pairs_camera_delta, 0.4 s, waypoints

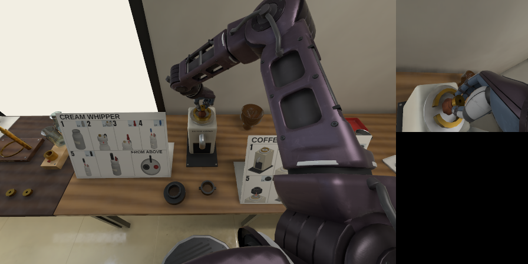R 18 -99 643, 0 63 78, 74 -52 42, 15, tips 12 25 104, 20 53 106, 5 53 105, -8 34 51, -18 33 46. Base. Head -22 51. Camera 703, 0 -63 -78

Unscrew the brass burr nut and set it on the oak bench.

position x=-1 y=-1 z=+0 rotation rx=-0.2 ry=-31.4 rz=-38.2 grip=-15 thumb thumb_x=+4 thumb_y=+25 thumb_z=-9 index index_x=-3 index_y=-16 index_z=-6 middle middle_x=+0 middle_y=-10 middle_z=-5 ring ring_x=+0 ring_y=+0 ring_z=-3 little little_x=+0 little_y=+1 little_z=-3 | base forward=+0 left=+0 turn_left=+0.0
